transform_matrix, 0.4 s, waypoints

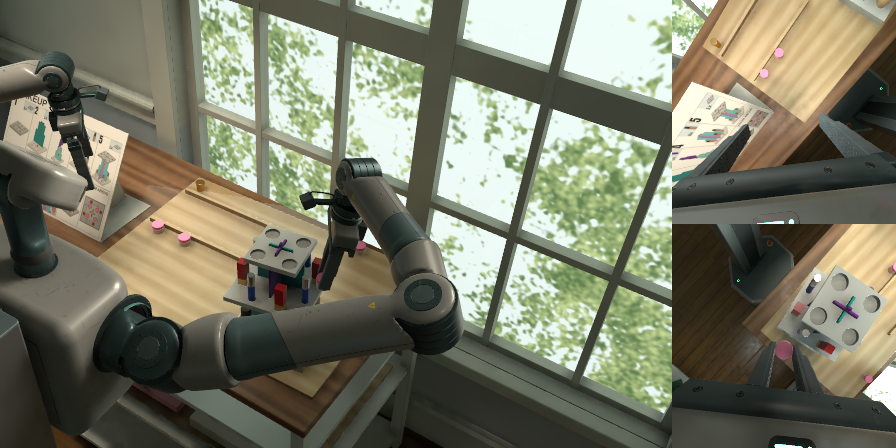R 480 -304 282, -11 17 -98, 84 54 0, 31. L 495 361 278, 7 -7 -99, -70 -71 0, 128. Base. Camera -517 -853 1372, 68 36 -64, 50 -86 5
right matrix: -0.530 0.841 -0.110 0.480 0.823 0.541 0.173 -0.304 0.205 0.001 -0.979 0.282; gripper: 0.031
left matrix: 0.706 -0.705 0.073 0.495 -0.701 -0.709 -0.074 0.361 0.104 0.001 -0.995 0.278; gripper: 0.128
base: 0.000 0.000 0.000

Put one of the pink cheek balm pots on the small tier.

right matrix: -0.662 0.735 -0.143 0.541 0.720 0.678 0.148 -0.225 0.206 -0.005 -0.979 0.330; gripper: 0.024
left matrix: 0.706 -0.705 0.073 0.496 -0.701 -0.709 -0.075 0.361 0.105 0.002 -0.995 0.278
base: 0.000 -0.001 0.000
